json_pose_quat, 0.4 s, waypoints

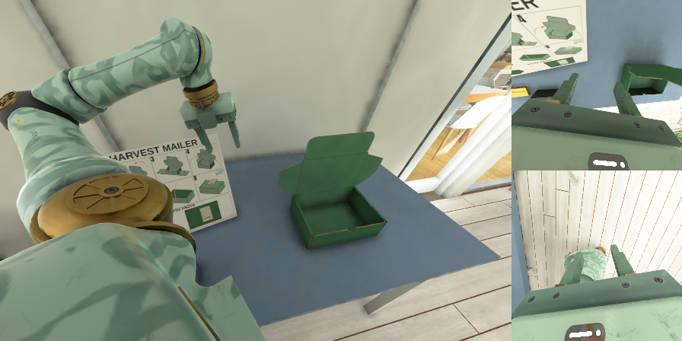R 393 -245 133, 15 1 -99, 0 -100 -1, 50. L 307 436 295, 22 -1 -98, 81 -55 18, 66. Base. Head 54 39. Camera 150 70 524, 45 63 -63, 81 -58 0
{"right": {"position": [0.393, -0.245, 0.133], "rotation": [0.005, -0.997, 0.002, -0.077], "gripper": 0.050}, "left": {"position": [0.307, 0.436, 0.295], "rotation": [0.055, 0.875, 0.471, 0.093], "gripper": 0.066}, "base": [0.000, 0.000, 0.000], "head": [0.950, 0.680]}

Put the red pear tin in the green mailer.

{"right": {"position": [0.393, -0.245, 0.134]}, "left": {"position": [0.273, 0.540, 0.325], "rotation": [0.049, 0.746, 0.656, 0.106], "gripper": 0.071}}
